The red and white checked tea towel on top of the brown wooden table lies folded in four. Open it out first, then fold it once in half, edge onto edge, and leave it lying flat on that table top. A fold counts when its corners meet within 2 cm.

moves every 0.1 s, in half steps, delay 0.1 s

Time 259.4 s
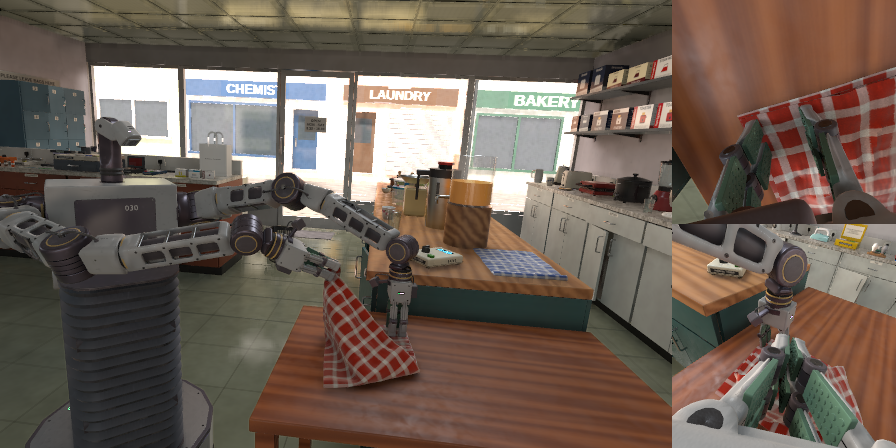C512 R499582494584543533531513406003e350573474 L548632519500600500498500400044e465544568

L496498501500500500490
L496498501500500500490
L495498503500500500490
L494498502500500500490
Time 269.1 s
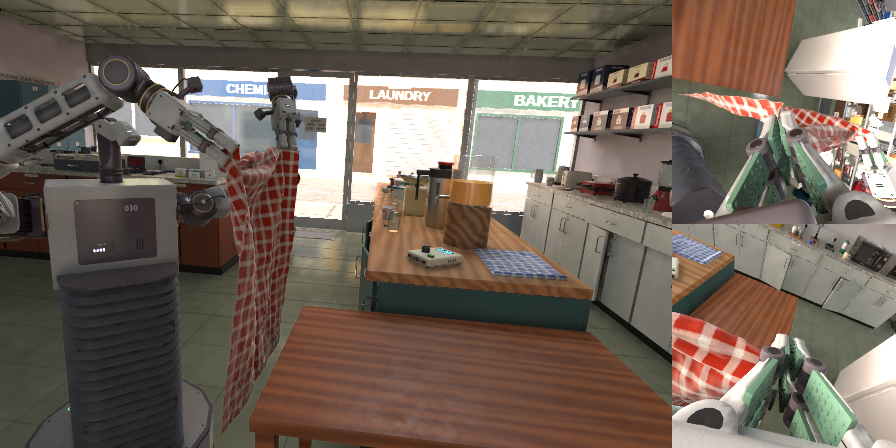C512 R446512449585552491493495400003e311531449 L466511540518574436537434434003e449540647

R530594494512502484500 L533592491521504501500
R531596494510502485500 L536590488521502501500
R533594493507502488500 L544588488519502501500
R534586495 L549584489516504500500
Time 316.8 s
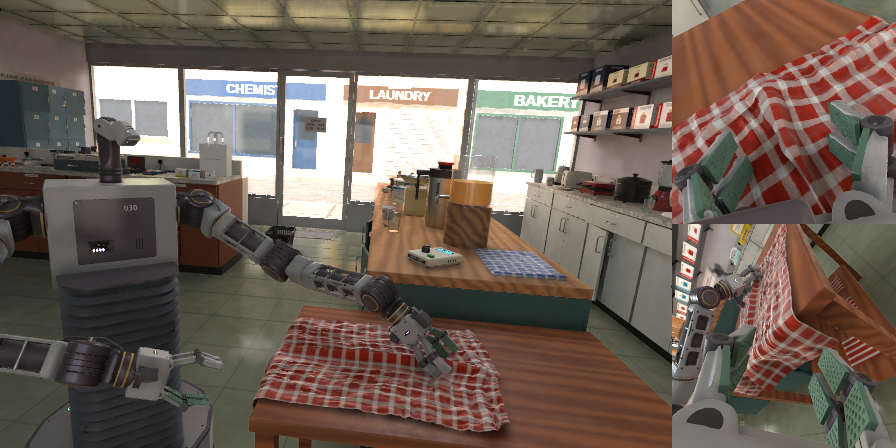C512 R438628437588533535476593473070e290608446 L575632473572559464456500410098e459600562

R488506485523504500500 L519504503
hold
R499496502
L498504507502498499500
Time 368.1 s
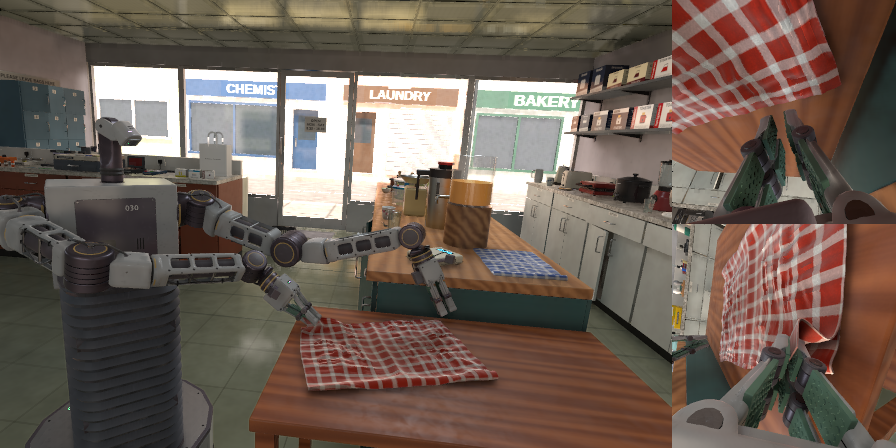C512 R489627516580556477446583515002e354584483 L585619525547586479501523597012e465591570

L498504469526516481500
L498508469524516481500
L499516471517512485500
L500524475512508491500
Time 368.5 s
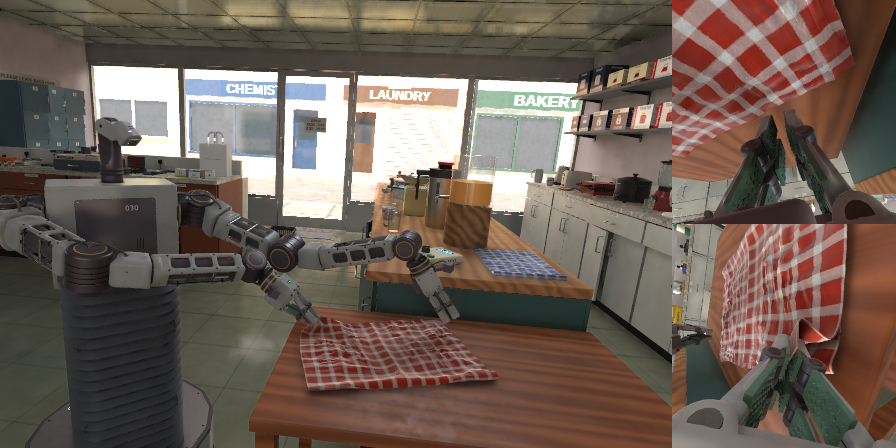C512 R489627516580556477446583515002e354584483 L586621518557581488515505599012e463594567

L500524484507506494500
L497518488
L495510495
hold
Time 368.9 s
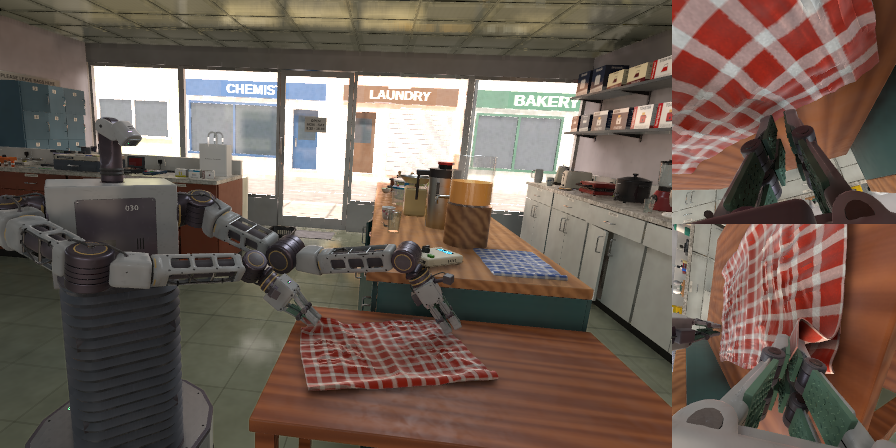C512 R489627516580556477446583515002e354584483 L587627515559580489518500598012e462594565

hold
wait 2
L497498503
L497502503
L494502502
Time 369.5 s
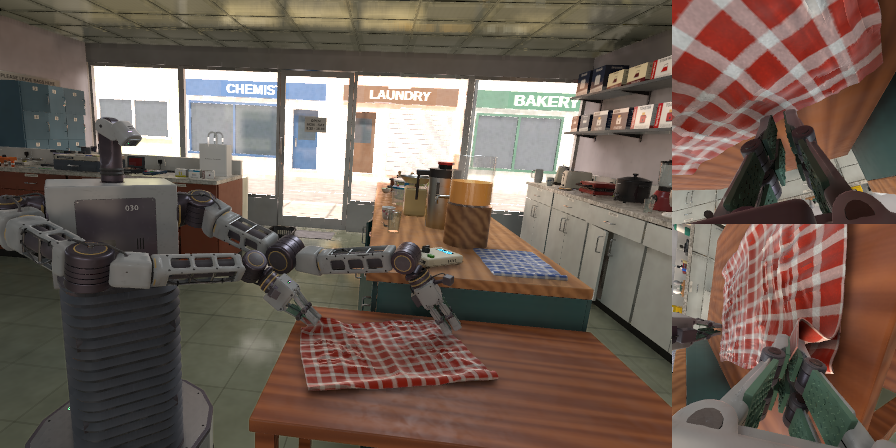C512 R489627516580556477446583515002e354584483 L587627515559580489518500598012e462594565

L494502502
L496502501
L496502501
L494502502
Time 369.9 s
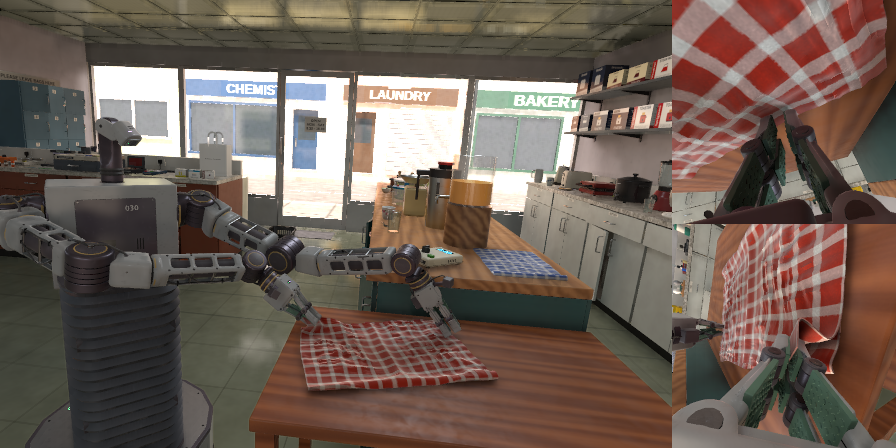C512 R489627516580556477446583515002e354584483 L587629515559580489518500598012e462595565

L494500502
hold
L494496502
hold
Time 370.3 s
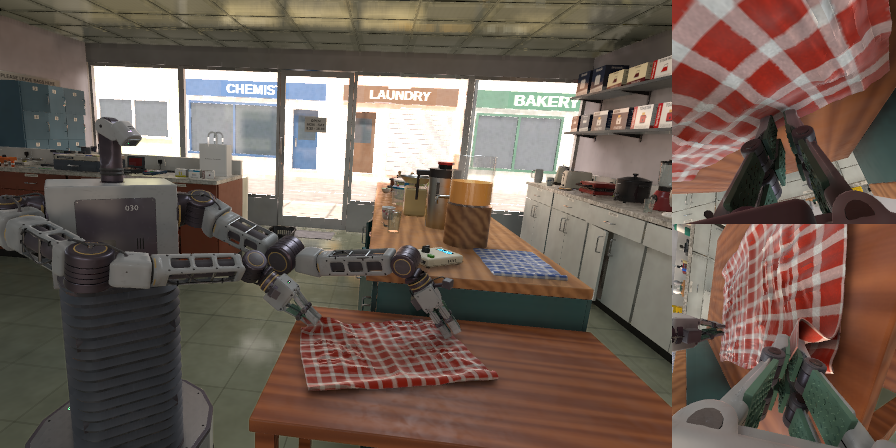C512 R489627516580556477446583515002e354584483 L586630515559580489518500598012e462595565

L496496501
hold
hold
hold
L498496499
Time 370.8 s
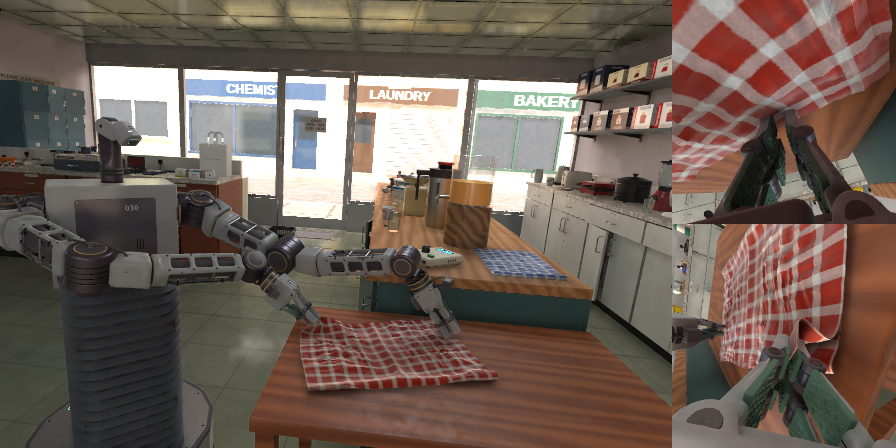C512 R489627516580556477446583515002e354584483 L586630515559580489518500598012e462595565

L499496496
L500494494
L500496492
L499494490
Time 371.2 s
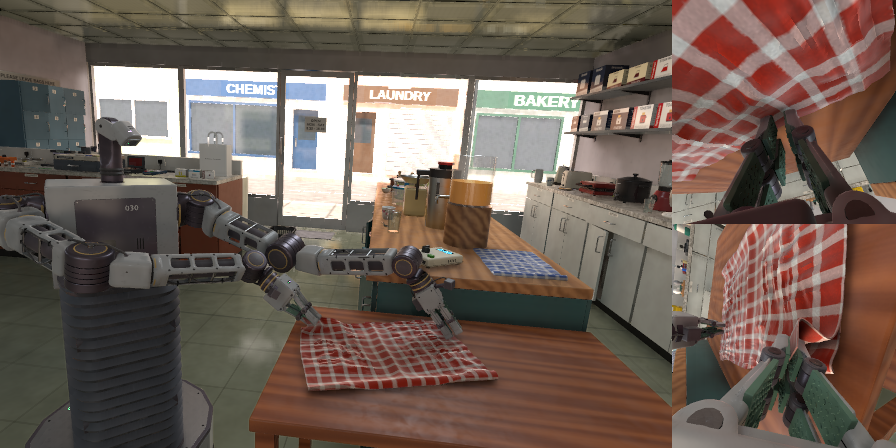C512 R489627516580556477446583515002e354584483 L587629513559580489518500598012e462593564

L497494490
L498496492
L497494495
L495490497
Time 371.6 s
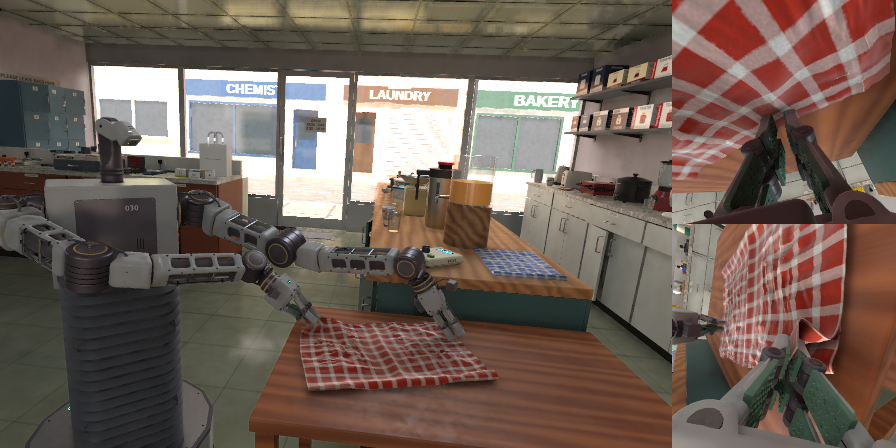C512 R489627516580556477446583515002e354584483 L588629511559580489518500598012e463588561

L494484502
L495470503
L491458504
L482460511
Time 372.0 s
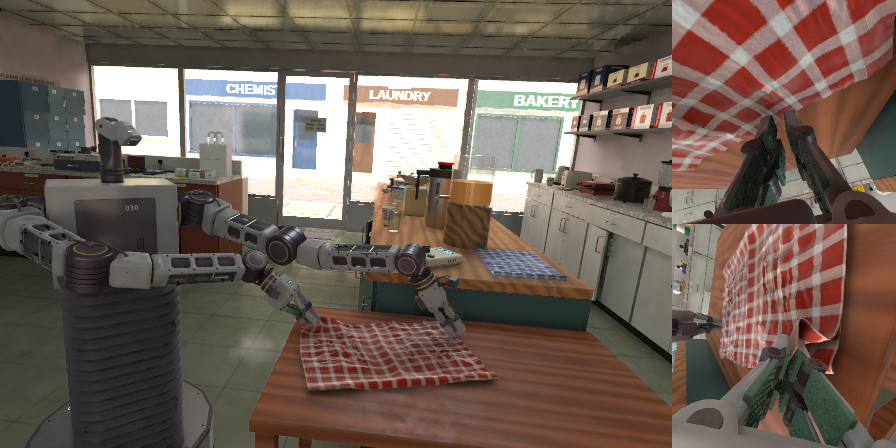C512 R489627516580556477446583515002e354584483 L589626511559580489518500598012e463586561

L474472517
L470476520
L471476522
L464480530
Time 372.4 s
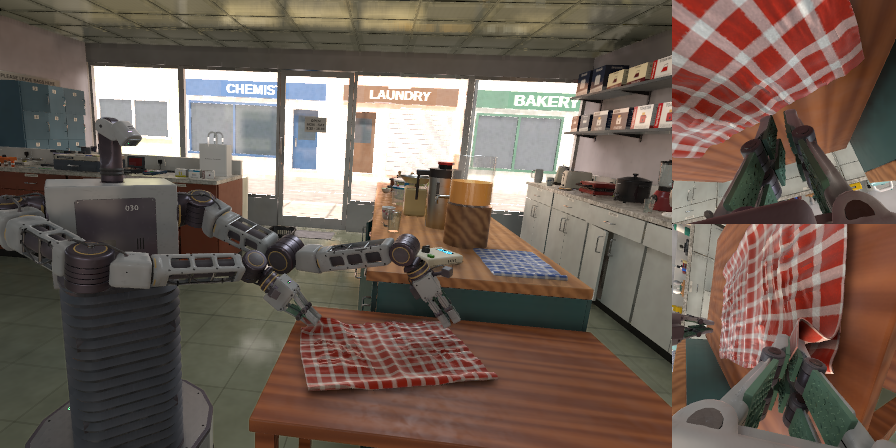C512 R489627516580556477446583515002e354584483 L584620514559580489518500598012e462594565

L456484538
L453488543
L456490538
L461492533
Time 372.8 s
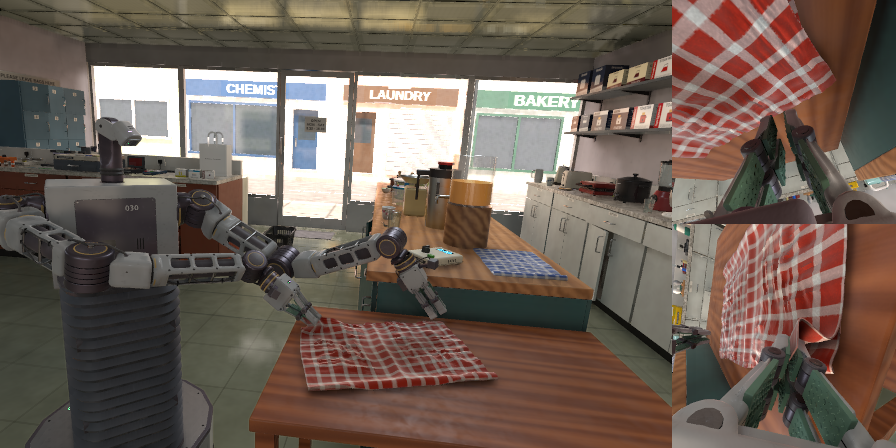C512 R489627516580556477446583515002e354584483 L575617521560580489518500598012e460606573

L476494519
hold
hold
hold
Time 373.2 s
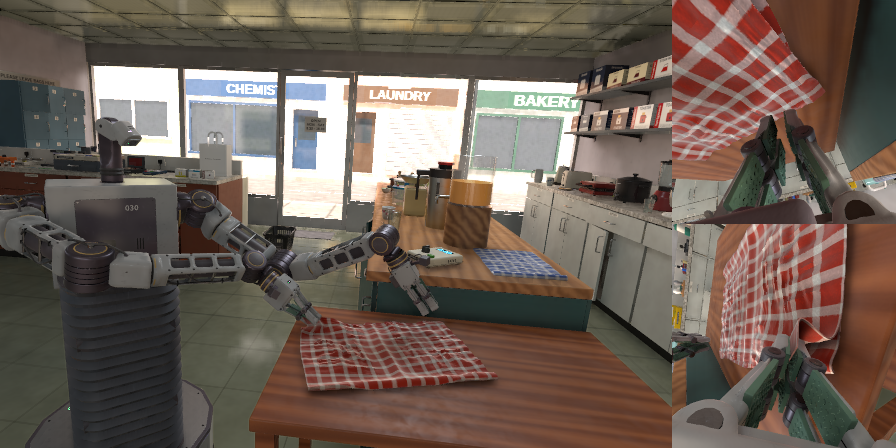C512 R489627516580556477446583515002e354584483 L572617524559580489518500598012e458611578

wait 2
L499494502
hold
L498496501
hold
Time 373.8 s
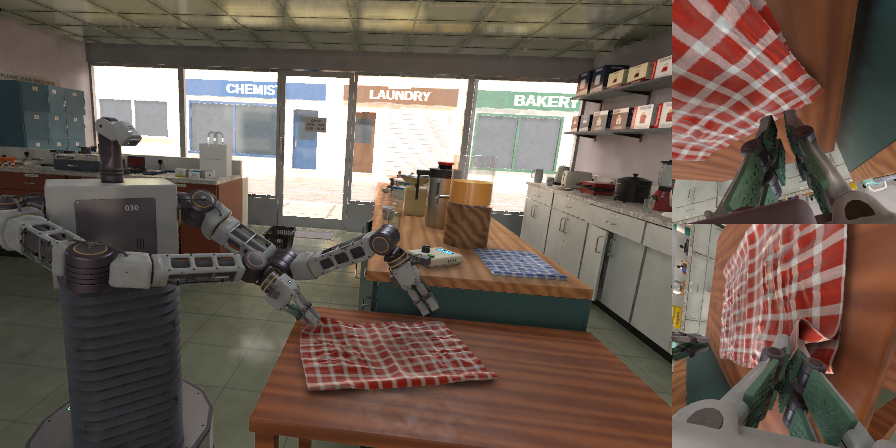C512 R489627516580556477446583515002e354584483 L572617525559580489518500598012e458611578

hold
L520500507500494500540
L543504516500488500540
L555504519500486500540
L553504519500486500532
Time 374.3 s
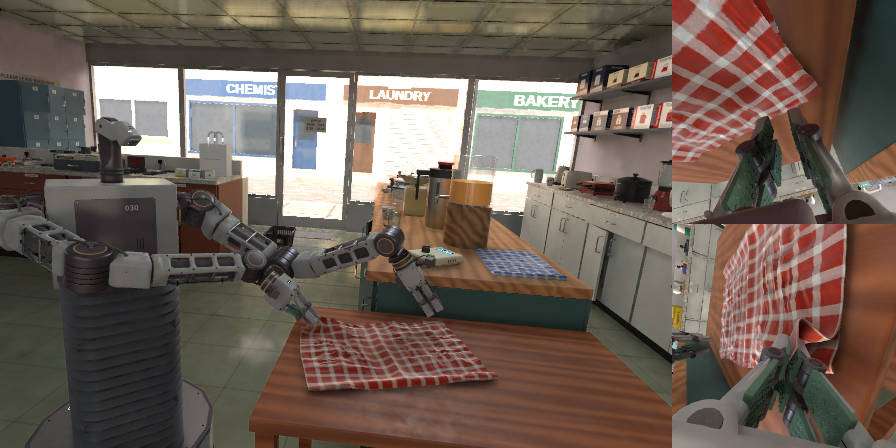C512 R489627516580556477446583515002e354584483 L577618526559580492514500599028e460607576

L550504518500486500500
L546504517500488500500
L537500513500490500500
L526498512500492500500
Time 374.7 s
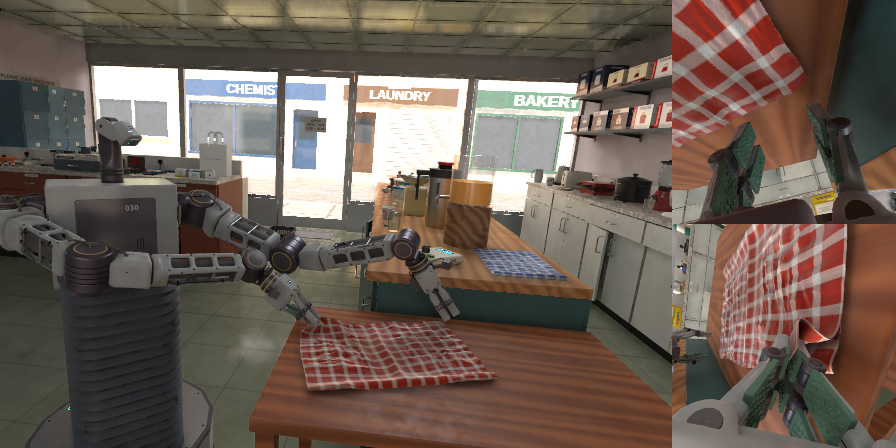C512 R489627516580556477446583515002e354584483 L589620529559581498504500600060e464594571

L521498509499494498500
L517500508499494498500
L508498506
hold
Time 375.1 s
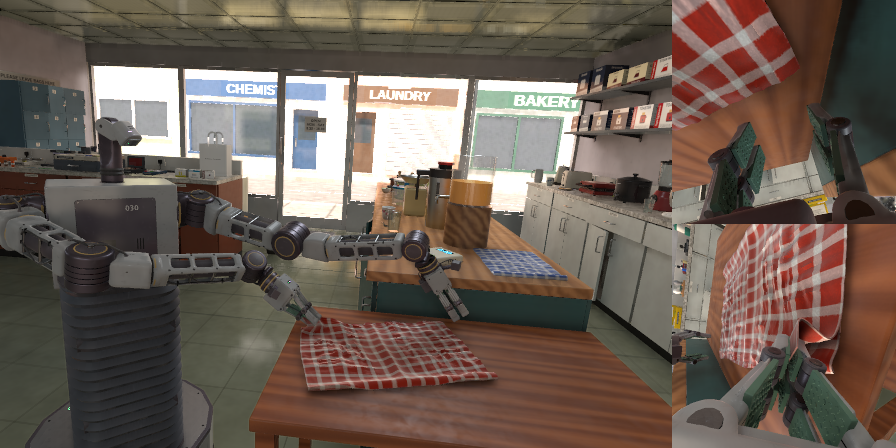C512 R489627516580556477446583515002e354584483 L595621531559581501499500600060e466581567

hold
hold
hold
R499494496499498498500 L480494503499498502482
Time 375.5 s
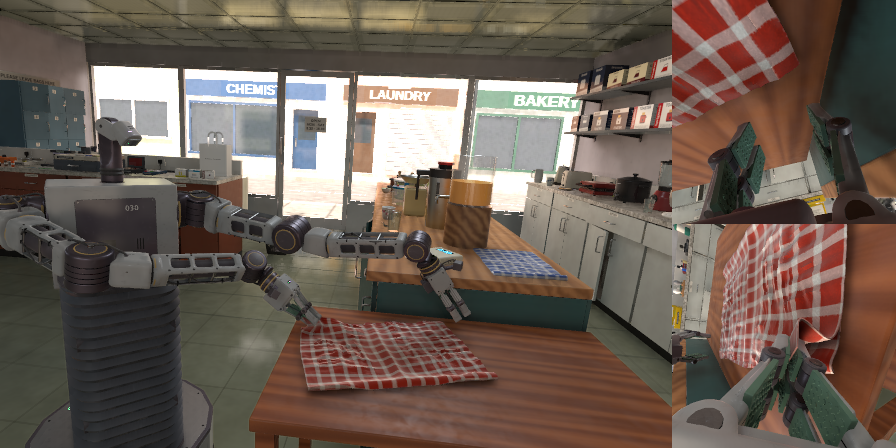C512 R489627516580556477446583515002e354584483 L596621531559581501498500600060e466578566

R500492494499496498500 L470490504
R502490491499494498500 L464490503497498503500
R502490491499494496500 L464490503497498505500
R502490491499494496500 L466490503497500505500
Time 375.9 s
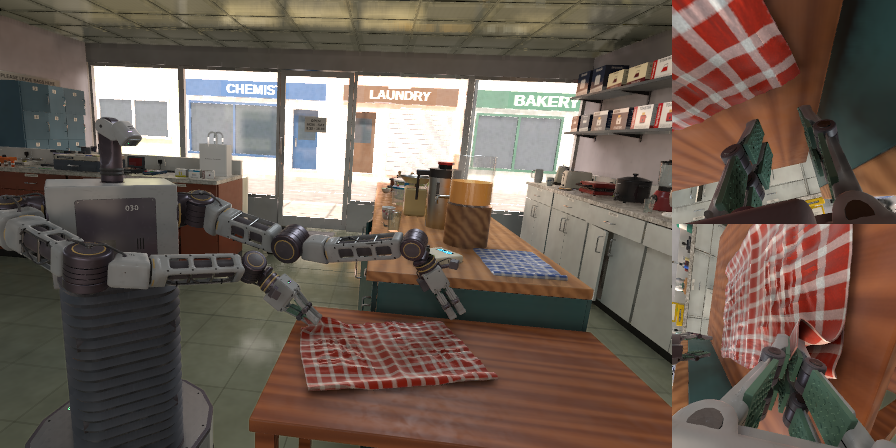C512 R490626515581555479446583513002e353584482 L592621531557582500497501600042e465588569

R502490491499494496500 L468490502497500505500
R505488488499492496500 L457490501495498505500e487536497
R508484483500490494500 L438484502492496510500e481546497
R510482477500488492500 L422484502493496512500
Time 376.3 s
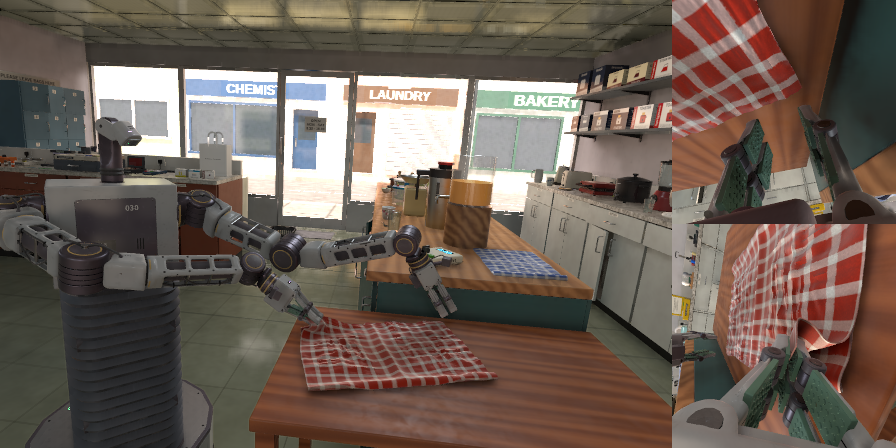C512 R491625513583553483448585510002e352583480 L585619532555584499496504600042e463596571

R511480472500484492500 L416480503493494512500
R514480474498482492500 L411480501491494515500
R513482472498484492500 L409480501490494517500
R512486474499484490500 L407484500488494518500
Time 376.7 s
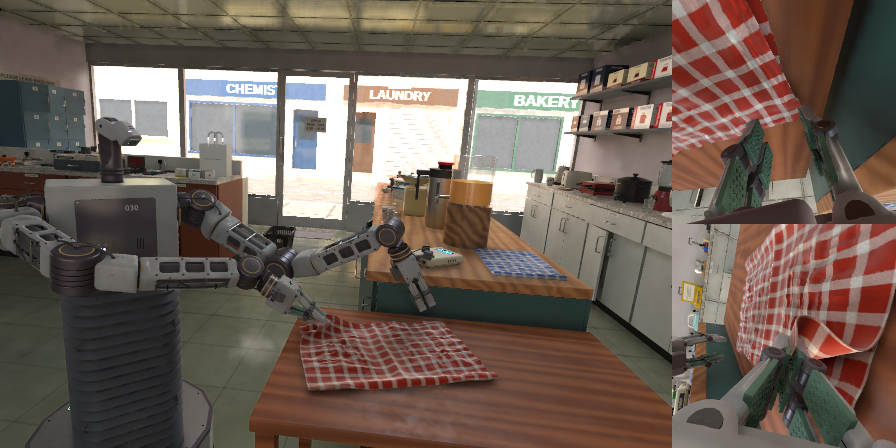C512 R494622507587548492452587505002e350583476 L568616532547588495492510599042e458609574

R509492473500484492500 L407490500488494518500e473538493
R509500473500484492500 L406494498489494520500
R510502475502484491500 L406498496489494520500
R508502477502486491500e505484503 L413498498489494520500e480528501
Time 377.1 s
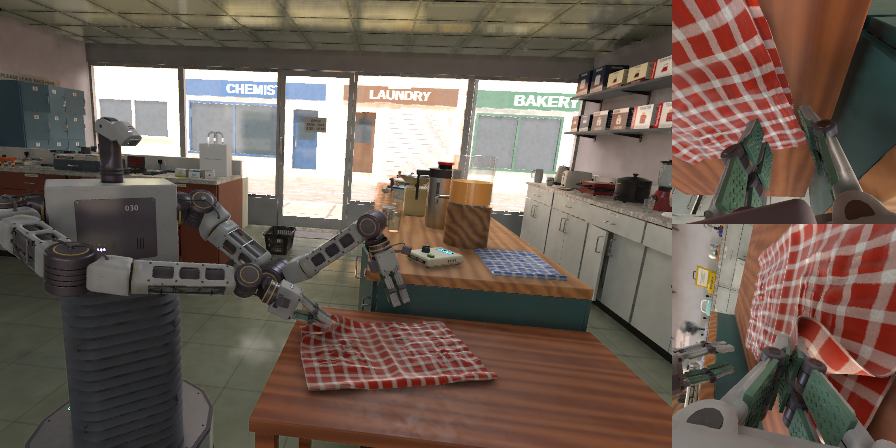C512 R497621502590543502457590499002e348582473 L548614532537592489487517598042e452618574

R505500480500488494500e507478504 L429496498492494517500e502512547
R503500487499490496500e510474508 L444496500493496512500e520496586
R502500491499492496500e514466513 L449498501493496512500e522488591
R500500494501494496500e517458516 L452498500493498512500e516488570
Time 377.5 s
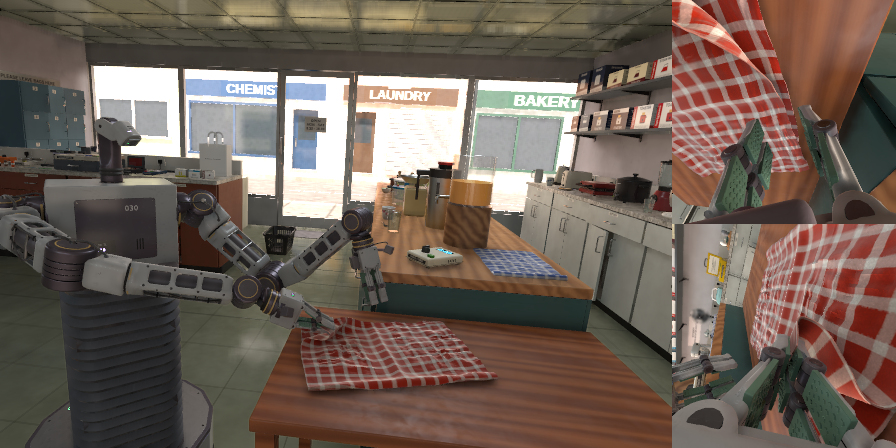C512 R500622497592539511461592496002e349578473 L533614531528595484481522596042e451622583

R498502494501494498500 L461496500494498510500e511490549
R498500492499494498500 L465496499496498507500e505494536
R498492486499496496500 L467496498496498507500e504494530
R496492486499496496500e511480520 L467496498496498507500e503496526
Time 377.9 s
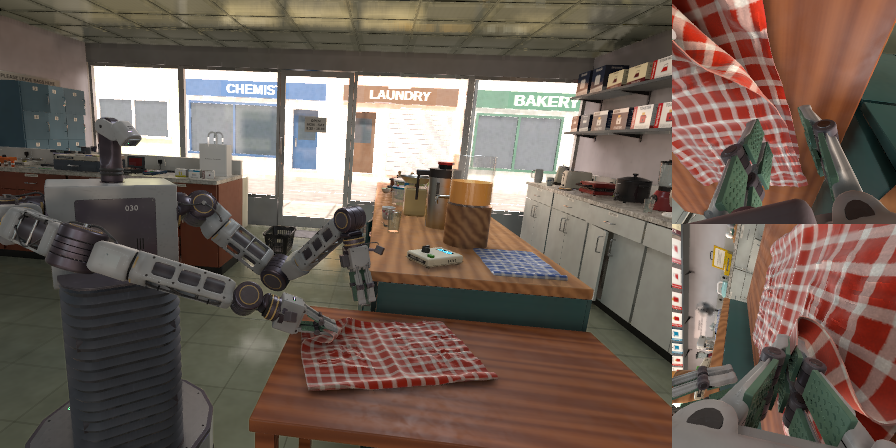C512 R501623495592536516464593495002e352569477 L524614531522596481477524594042e453621596

R496496491499496498500e508498514 L467496498496498507500e500498523
R498500494501494498500e507510513 L463498499494498508500e498498525
R500502492501492496500e508520514 L452496500492496510500e495500530
R501502489501490496500e506532515 L444498498492496510500e494502531
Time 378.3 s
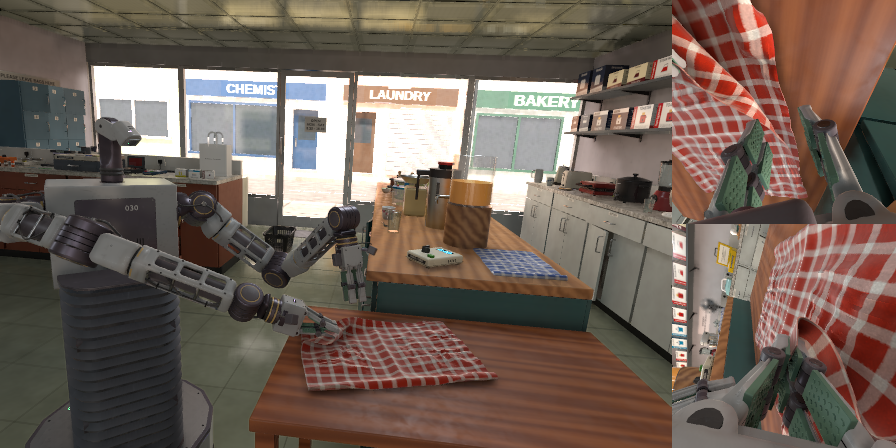C512 R502622492592534519466594494002e353567479 L517614531517596478475526593042e453620602

R501502487501492496500e505538513 L439500495492498510500e493502535
R499500488499492496500e503536512 L428510486494498510500e494496547
R497500490e503530512 L422520477496498507500e498486556
R497498495499498498500e503518510 L422528471e503474557
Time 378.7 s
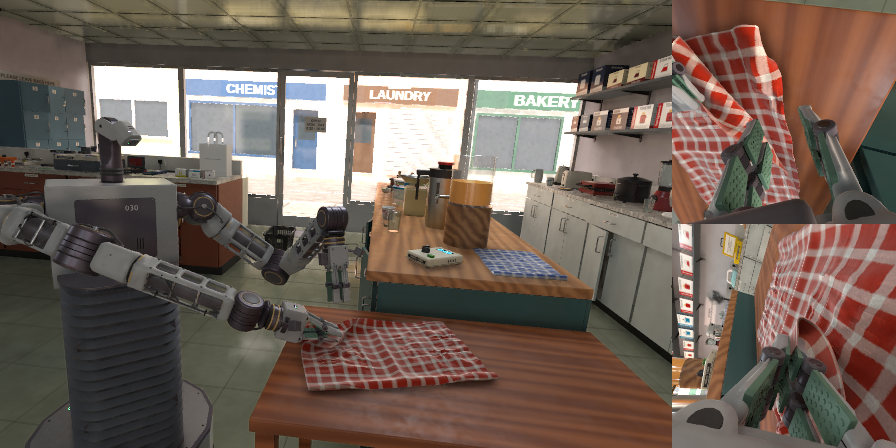C512 R503623490592531525470595492002e354573480 L504616529511596473470529591042e451621610

R496498499 L427530467e507468552
L439526471e508470537
L453520477e509474525
L464516481e509474520
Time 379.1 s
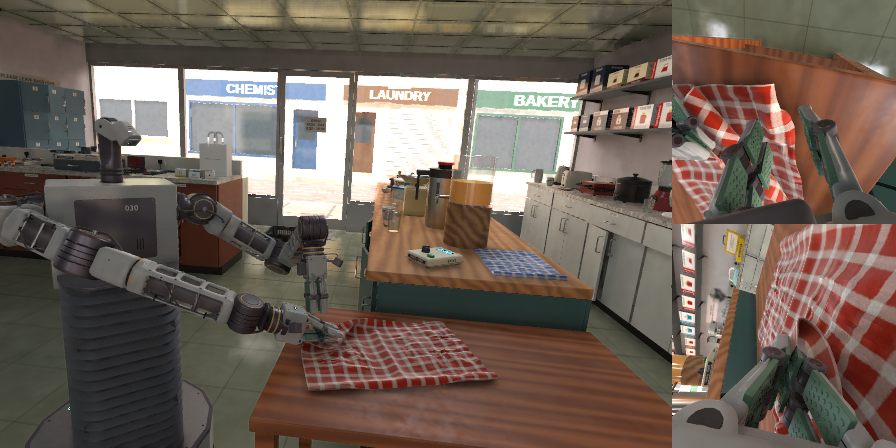C512 R503624489592531526470595491002e354575480 L489622523510596473469529591042e452615621

L474510488e510474516
L486502495e506486509
Le502496501
hold
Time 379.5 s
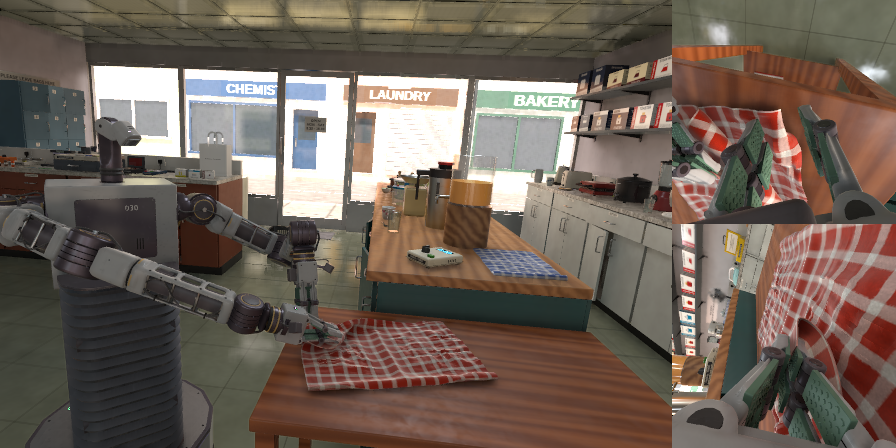C512 R503624489592531526470595491002e354575480 L484625520510596473469529591042e454610625

hold
L490500492
L482502486
L479502483
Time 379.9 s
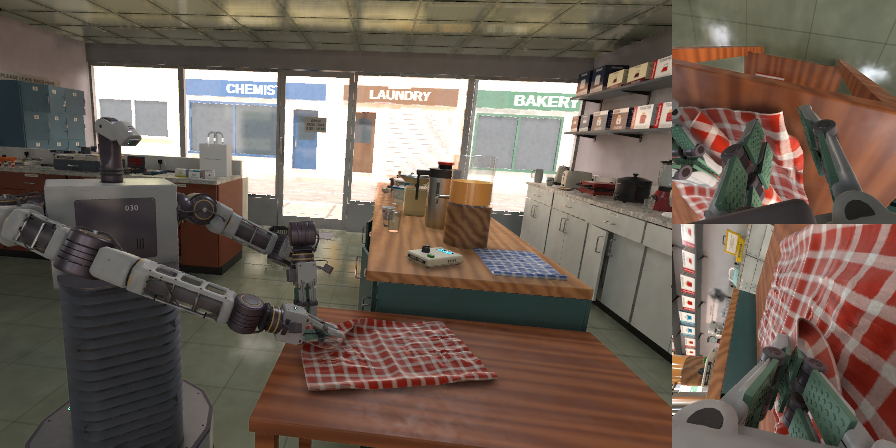C512 R503624489592531526470595491002e354575480 L483626519509596473469529591042e454610624

L479502483498500501500
L483506484
L486512485
L491514488
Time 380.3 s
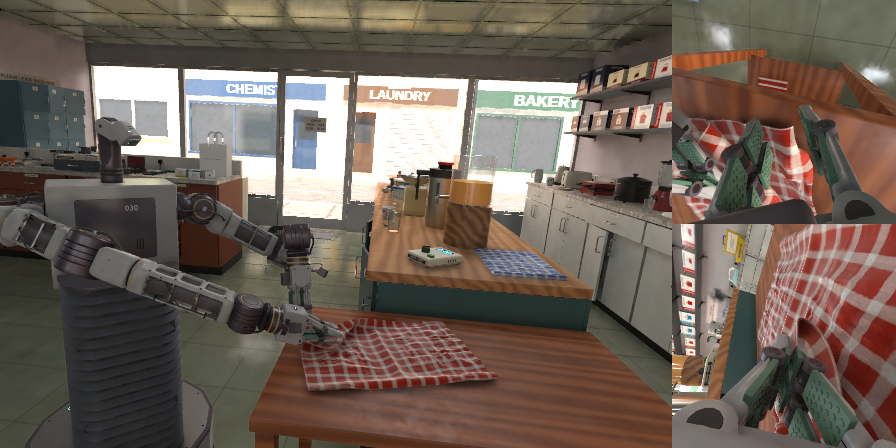C512 R503624489592531526470595491002e354575480 L479627515509596472469529591042e454611622

L496510491
L499504496
hold
hold
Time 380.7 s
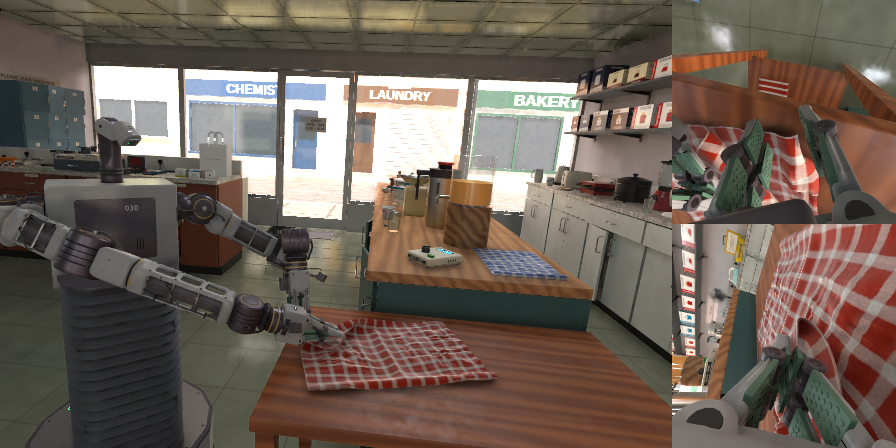C512 R503624489592531526470595491002e354575480 L479630514509596472469529591042e454612621

hold
L501492496
L504490493501500498500
L503490489
L503490489
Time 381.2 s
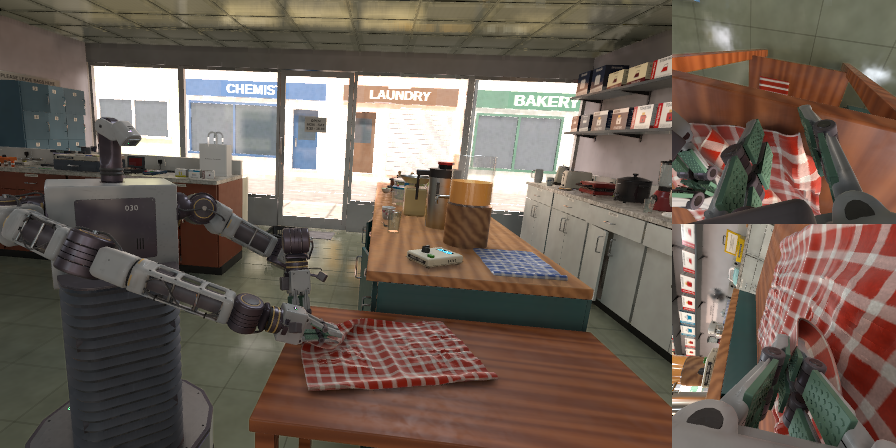C512 R503624489592531526470595491002e354575480 L479629513510596472470529591042e455612620

L501488489
L501484489
L501484487
L502484485
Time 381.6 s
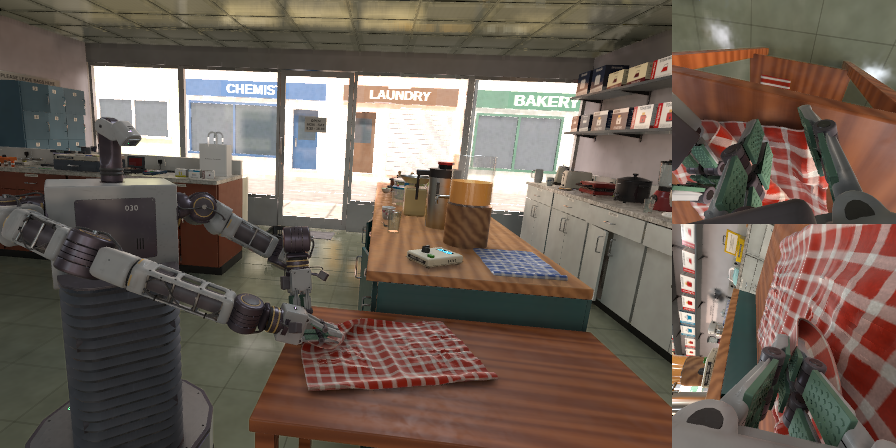C512 R503624489592531526470595491002e354575480 L480627510510596473470529591042e456611616

L504488484
L502490485
L502492491
hold
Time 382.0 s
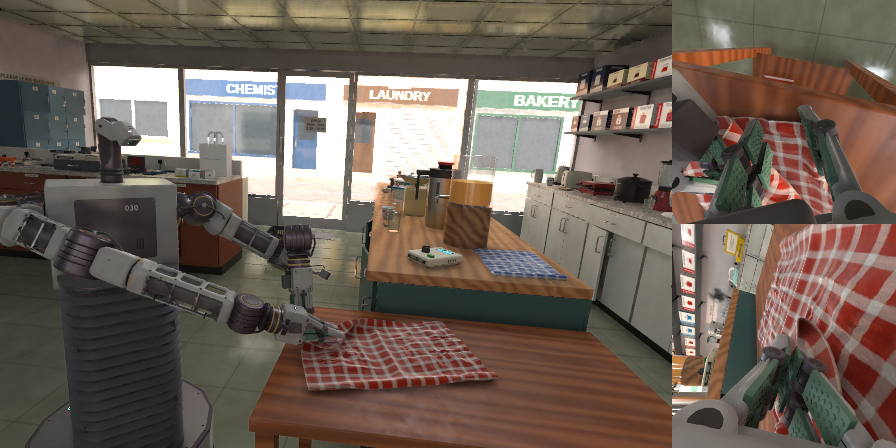C512 R503624489592531526470595491002e354575480 L481625507510596473470529591042e457611612

L498496501
hold
L497496503
L492494517505500503500e507484513
L486494533507498504500e511466528
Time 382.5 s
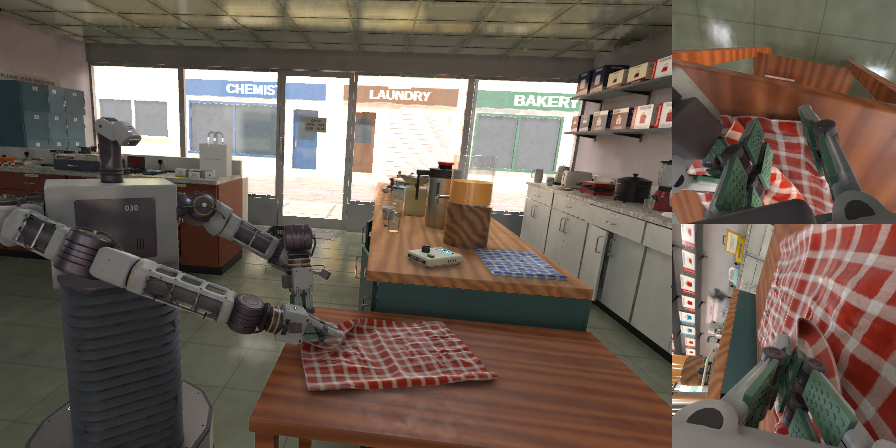C512 R503624489592531526470595491002e354575480 L482625507510596473470529591042e457611612

L485504537507498502500e505472536
L487516530
L491524515
L497522503
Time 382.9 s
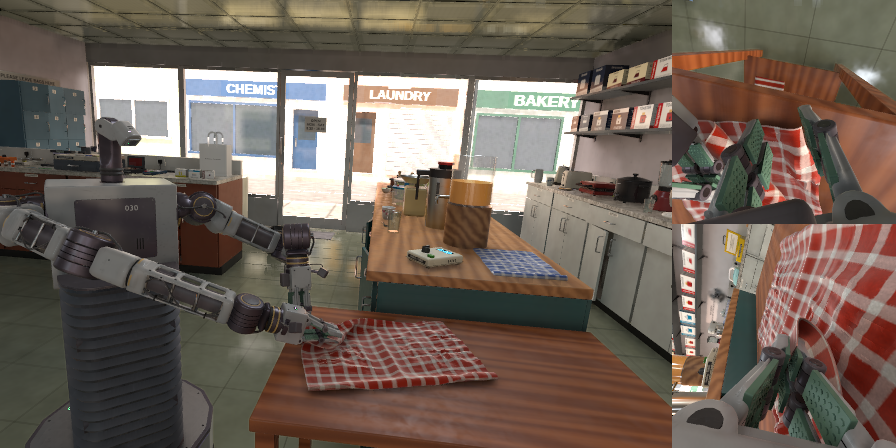C512 R503624489592531526470595491002e354575480 L479627513508597477468525592042e458606619

L498512501
L498502501
hold
hold
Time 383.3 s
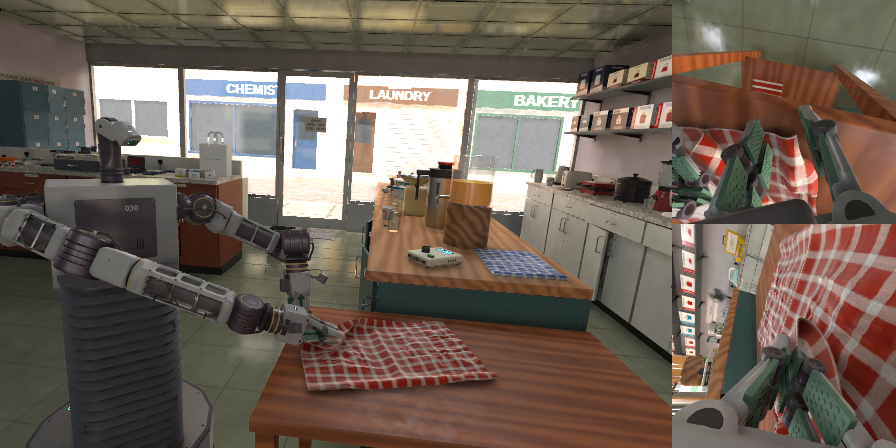C512 R503624489592531526470595491002e354575480 L479630514508597477468525592042e457607621

L498498501
L498502501
L498506501
L498506501
R496496501 L498496501
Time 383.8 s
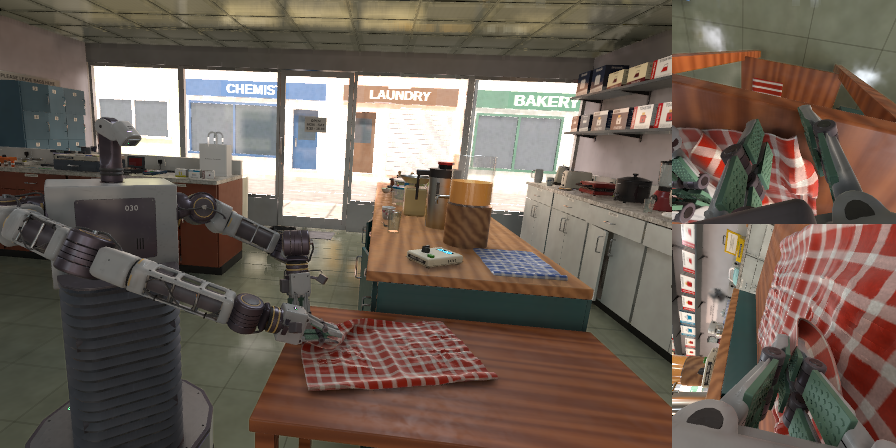C512 R503624489592531526470595491002e354575480 L479631514508597477468525592042e457607621

hold
hold
hold
hold
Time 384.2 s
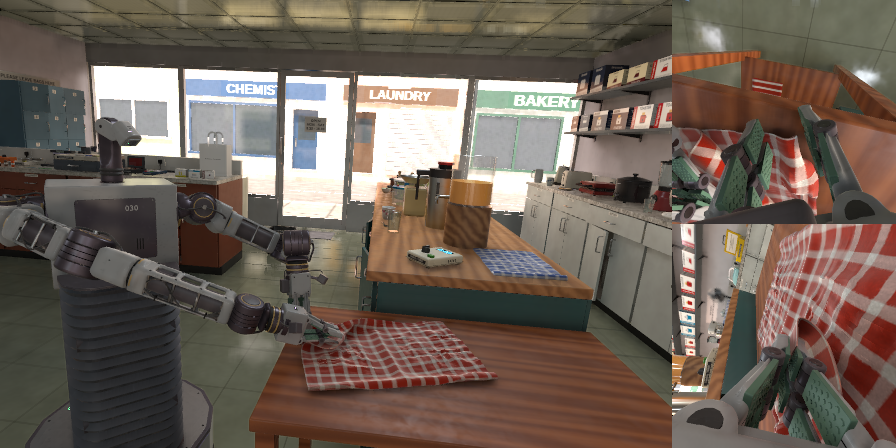C512 R503624489592531526470595491002e354575480 L479631513508597477468524592042e457607620

hold
L499496498500502500500
L502494493
L503494489
L503496487
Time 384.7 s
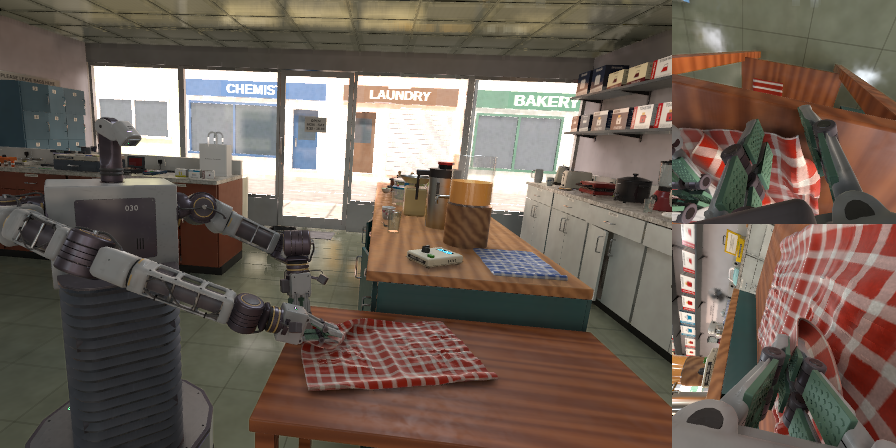C512 R503624489592531526470595491002e354575480 L480631513508597477469524592042e458607620

L501496487
L499494490
hold
L500496500
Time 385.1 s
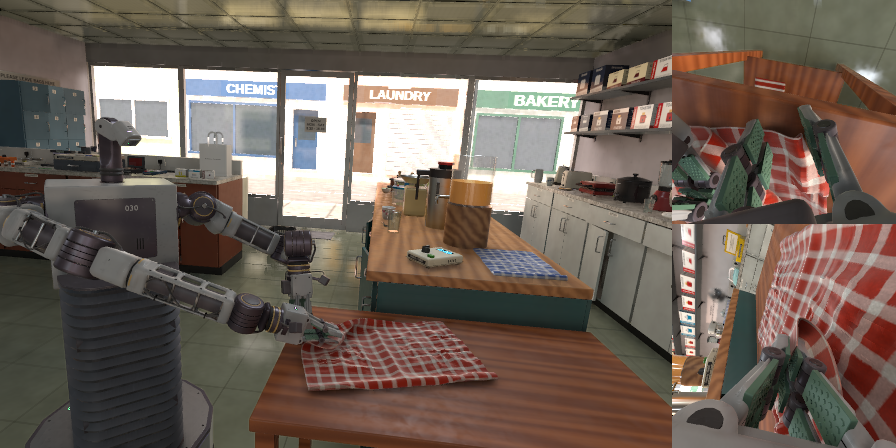C512 R503624489592531526470595491002e354575480 L480631510508597477469524592042e458608616

hold
L498496501
hold
hold
L498492499
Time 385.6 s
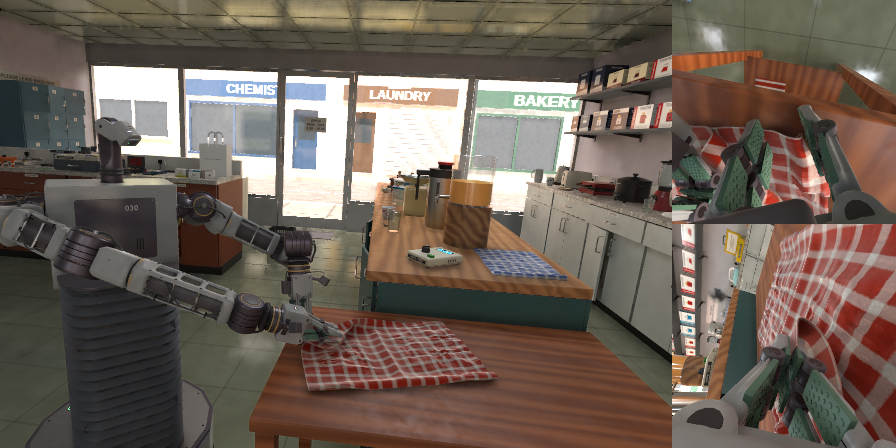C512 R503624489592531526470595491002e354575480 L481631510508597477469524592042e458608616

L497488497498500499500
L499486496496500499500
L499484496493500498500
L499482496
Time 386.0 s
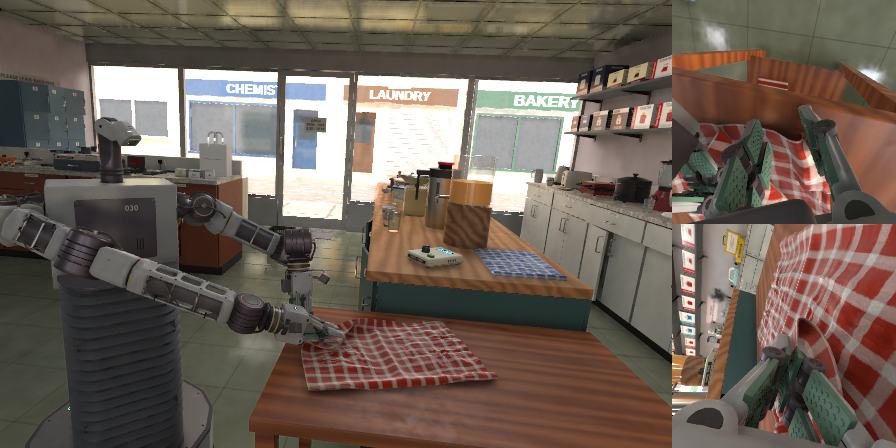C512 R503624489592531526470595491002e354575480 L481629509508596475469526591042e458608616

L499482496496500499500
L500482494496500499500
L500484492495500497500
L500484492495500497500
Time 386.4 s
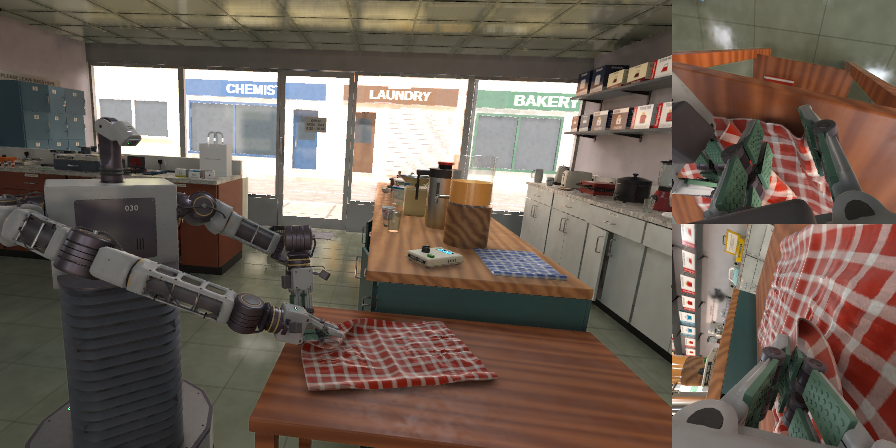C512 R503624489592531526470595491002e354575480 L481626508509595472469530590042e459607616

L500486494496500499500
L501490496
hold
hold
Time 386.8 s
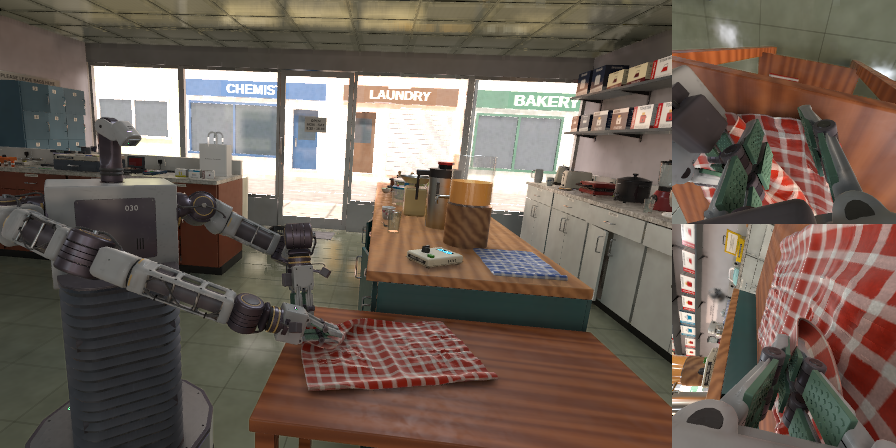C512 R503624489592531526470595491002e354575480 L482624506510595469470532590042e459607615

hold
L511496512511500501500
L526496522522500505500
L533502522525500508500e520476472
L529512517520500507500e517474479
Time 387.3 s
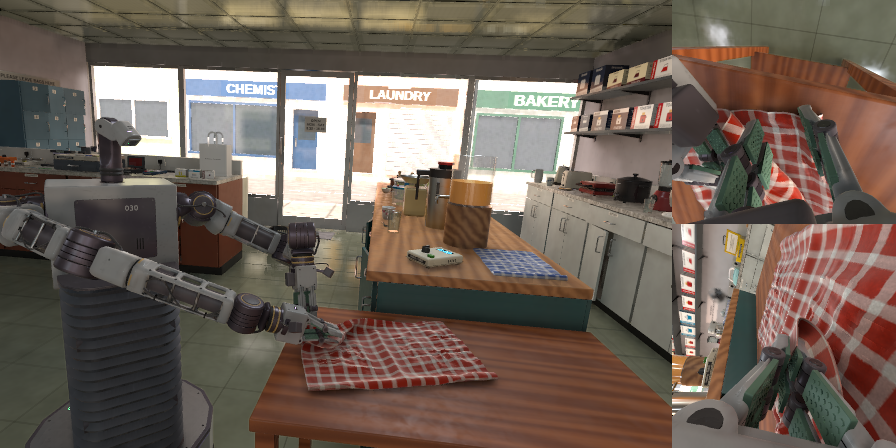C512 R503624489592531526470595491002e354575480 L485624509508597477469525592042e460606613

L519514508514500505500e511484480
L508514498509498502500
L500512494
L498512494504500501500
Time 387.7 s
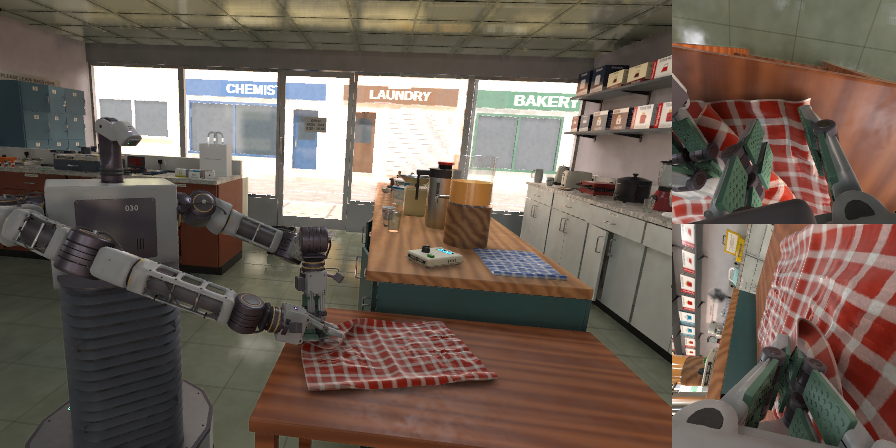C512 R503624489592531526470595491002e354575480 L490628510504599488468513594042e463602609

L498510501
L497510505
L494506510
L491502513
